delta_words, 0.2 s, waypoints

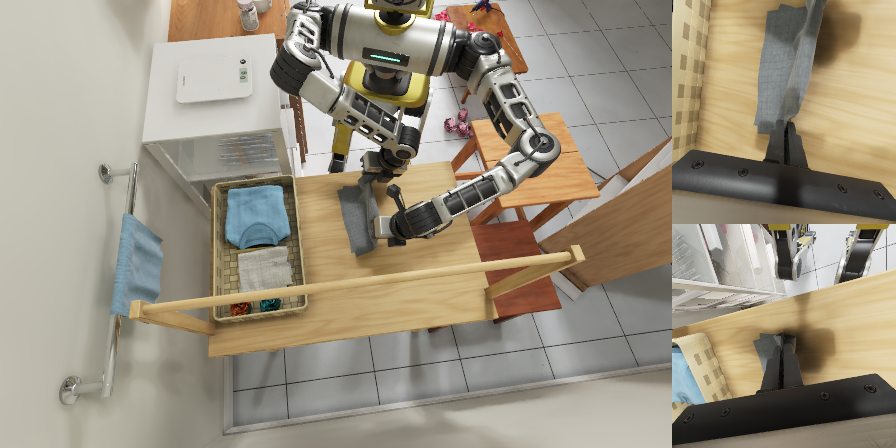R 95 822 487, -32 94 10, 94 31 12, 3. L 115 823 318, -33 93 19, 94 31 12, 3. Base. Camera 885, 0 92 39, 100 0 0

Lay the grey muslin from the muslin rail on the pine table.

R right 13 down 17 away 2 tipright 1 open 1 L right 14 down 17 away 2 tipright 1 open 1
